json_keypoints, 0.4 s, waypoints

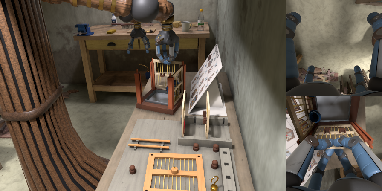R 597 225 222, 0 2 -100, -35 94 2, 6, tips 0 -13 176, 11 -2 176, -2 13 177, -12 2 177. L 366 939 105, 0 0 -100, 67 -74 0, 195, tips 0 110 179, 110 0 179, 0 -110 179, -110 0 179. Camera 584 -1123 673, -9 89 -44, 100 7 -7
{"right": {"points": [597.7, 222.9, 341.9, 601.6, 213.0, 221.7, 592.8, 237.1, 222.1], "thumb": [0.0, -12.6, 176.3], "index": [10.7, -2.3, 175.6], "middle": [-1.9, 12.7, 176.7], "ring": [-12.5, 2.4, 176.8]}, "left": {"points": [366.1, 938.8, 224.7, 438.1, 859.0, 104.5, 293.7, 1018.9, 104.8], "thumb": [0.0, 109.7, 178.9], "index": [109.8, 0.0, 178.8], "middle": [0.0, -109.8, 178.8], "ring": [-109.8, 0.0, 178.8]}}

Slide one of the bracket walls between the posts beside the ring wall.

{"right": {"points": [597.6, 223.0, 321.9, 600.7, 215.6, 201.7, 593.6, 234.5, 202.1], "thumb": [-4.0, 14.4, 155.3], "index": [-20.4, 19.7, 149.5], "middle": [12.1, -27.3, 141.7], "ring": [27.4, -18.6, 140.8]}, "left": {"points": [366.7, 939.0, 225.5, 437.6, 858.2, 105.3, 294.1, 1018.9, 105.7]}}
